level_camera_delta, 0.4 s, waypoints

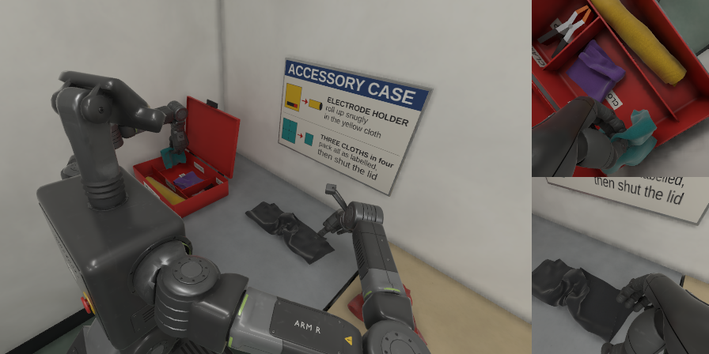R 215 586 593, -48 86 19, 57 14 81, 60, tips 14 9 124, 21 84 125, 4 84 125, -13 85 122, -28 87 109. L -432 603 1134, -55 65 53, -46 -76 46, 0, tips 15 -49 121, 21 -61 126, 4 -59 125, -12 -55 122, -27 -57 110. Base. Camera 1559, 3 55 83, 100 -5 0

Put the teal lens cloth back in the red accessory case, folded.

R500500500500500500501t500500500i500500500m500500500r500500500l500500500 L477528524496500495500t502491497i499511496m501503499r500499500l500500500 B500500500
